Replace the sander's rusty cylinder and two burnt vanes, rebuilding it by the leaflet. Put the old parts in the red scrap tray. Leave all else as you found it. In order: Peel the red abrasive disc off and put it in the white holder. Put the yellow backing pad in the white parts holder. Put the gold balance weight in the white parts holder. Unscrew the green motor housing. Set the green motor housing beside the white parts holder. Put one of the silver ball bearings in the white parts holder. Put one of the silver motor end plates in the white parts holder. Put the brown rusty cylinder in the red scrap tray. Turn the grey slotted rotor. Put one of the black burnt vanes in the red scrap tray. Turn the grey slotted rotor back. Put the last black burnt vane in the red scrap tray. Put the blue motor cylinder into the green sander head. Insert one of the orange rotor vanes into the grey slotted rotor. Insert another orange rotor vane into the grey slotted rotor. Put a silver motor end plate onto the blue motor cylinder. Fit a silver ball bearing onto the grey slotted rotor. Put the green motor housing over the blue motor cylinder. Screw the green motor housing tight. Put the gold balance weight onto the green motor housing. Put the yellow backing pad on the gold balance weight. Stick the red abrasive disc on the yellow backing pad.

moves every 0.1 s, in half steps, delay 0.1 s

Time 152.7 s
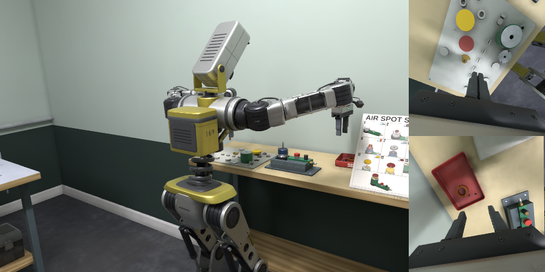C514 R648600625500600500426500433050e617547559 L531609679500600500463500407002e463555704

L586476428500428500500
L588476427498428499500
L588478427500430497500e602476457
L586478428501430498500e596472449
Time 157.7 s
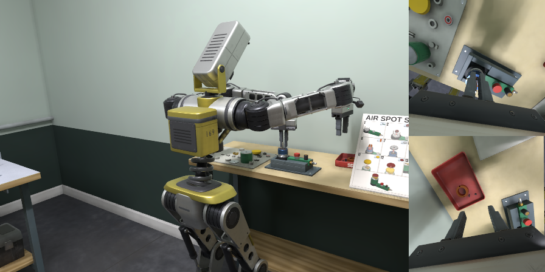C514 R648600625500600500426500433050e617547559 L585613636500600500590500457007e523553672

L500448497500518500500
L498456493500540500500
L494478488500568500500
L494492485500582500533e498496499
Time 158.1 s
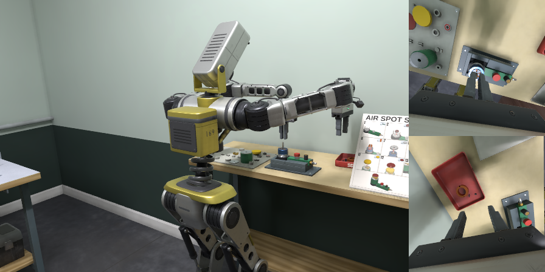C514 R648600625500600500426500433050e617547559 L585603634500600500578500437007e523549672

L493498487500580500500e501498498
L494498488500564500500e501500498
L496498492500544500500
L498498496500524500500
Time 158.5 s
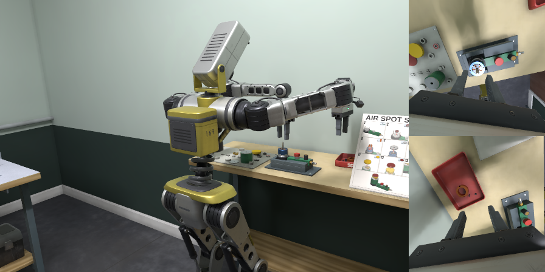C514 R648600625500600500426500433050e617546559 L583603631500600500534500406040e523548672

hold
L500500500500502500500
hold
hold
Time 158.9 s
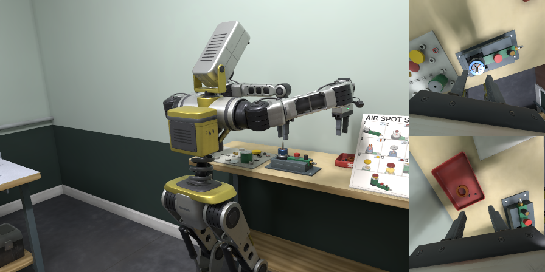C514 R648600625500600500426500433050e617546559 L583602631500600500527500404040e523548672

hold
L488496506500506500500
L471494513500514500500
L447504527500526500500
L424518536500538500518
